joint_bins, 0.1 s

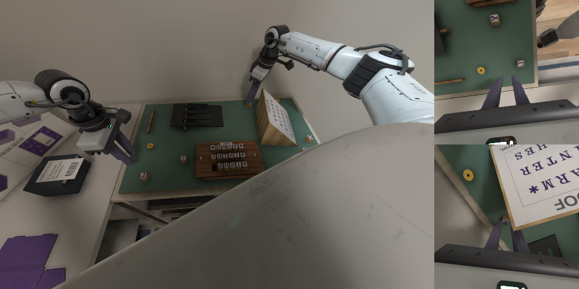R joints 76 55 -76 62 -93 80 -25, 570 -454 66, 12 9 -99, -49 87 2, 26. L joints 98 25 -108 89 -82 76 -52, 493 109 84, 0 0 -100, -91 41 0, 29. Torso joints 354. Base. Head -28 55. Camera 134 -34 512, 50 -27 -82, -48 -88 0

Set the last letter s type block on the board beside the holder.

128 128 128 128 128 128 128 52 128 128 128 128 128 128 128 58 128 128 128 128 128 128
